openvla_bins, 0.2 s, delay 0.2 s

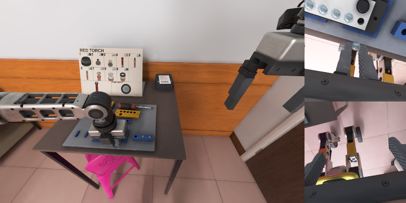R 221 5 220, 0 76 66, 100 4 -5, 110. L -146 168 433, 0 76 66, 100 -2 2, 14. Base. Camera 461, 0 -75 -66

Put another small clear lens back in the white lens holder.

128 128 128 128 128 128 255 128 120 133 128 94 99 20 128 128 128
